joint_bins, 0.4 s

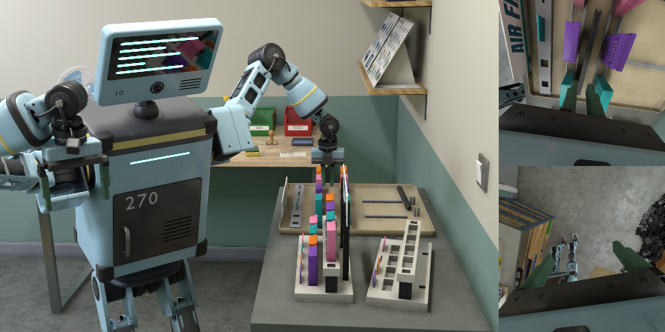R joints 134 56 -84 106 116 -115 56, 380 -299 411, 0 -1 -100, 0 -100 1, 110. L joints 41 141 -98 107 -38 38 -106, -18 683 151, 0 1 -100, 66 75 1, 17. Torso joints 490. Base. Camera 1616 -629 833, -82 50 -28, 53 85 -3

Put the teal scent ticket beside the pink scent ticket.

128 128 128 128 128 128 128 255 157 142 79 129 122 118 98 39 128 128 128 128
